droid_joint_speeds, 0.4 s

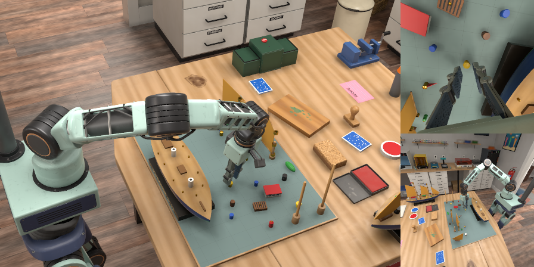R joints -127 -59 -127 96 -44 56 84, 516 -108 62, -6 17 -98, -93 -36 0, 26. Torso joints 440. Base. Camera -90 -999 1254, 35 64 -69, 89 -46 3

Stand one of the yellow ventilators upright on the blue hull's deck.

[-0.04, -0.09, -0.07, 0.00, -0.07, -0.09, 0.02, 0.81, 0.000, 0.000, 0.000, 0.000]
